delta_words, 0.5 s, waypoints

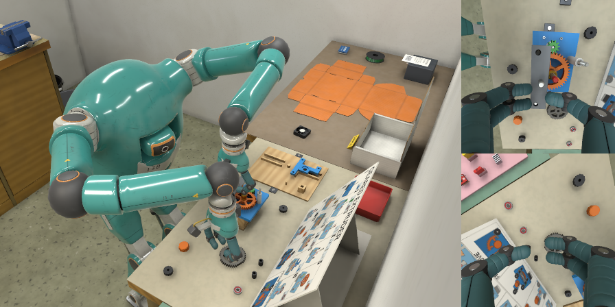R -14 804 608, 0 100 0, -56 0 83, 19, tips 0 -19 130, 12 17 130, -12 18 130. L 13 818 829, 1 100 -1, 85 -2 -52, 17, tips 0 18 130, 12 -16 131, -12 -16 131. Base. Camera 1783, 0 64 77, 100 -1 0

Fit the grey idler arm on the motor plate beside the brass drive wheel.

R right 0 close 1t500500500i500500500m500499500 L down 7 tipaway 0 close 15t500494496i500504498m500506497 B500500500
